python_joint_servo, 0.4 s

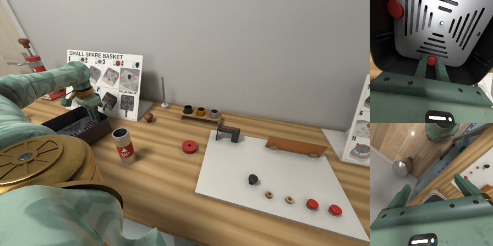R joints 143 50 -86 112 -106 145 -167, 346 -222 350, 0 0 -100, 0 100 0, 110. L joints 95 111 -96 68 125 -97 6, 187 762 35, 1 0 -100, -33 94 0, 21. Torso joints 281. Base. Head 52 37. Camera 143 68 450, 49 62 -61, 78 -62 0
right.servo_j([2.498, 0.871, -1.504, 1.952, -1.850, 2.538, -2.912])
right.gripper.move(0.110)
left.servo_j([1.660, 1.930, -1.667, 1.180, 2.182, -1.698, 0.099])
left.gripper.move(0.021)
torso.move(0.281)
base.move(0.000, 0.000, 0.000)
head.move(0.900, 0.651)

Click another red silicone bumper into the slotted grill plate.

right.servo_j([2.498, 0.872, -1.504, 1.952, -1.850, 2.538, -2.912])
left.servo_j([1.659, 1.927, -1.676, 1.177, 2.181, -1.689, 0.095])
left.gripper.move(0.000)
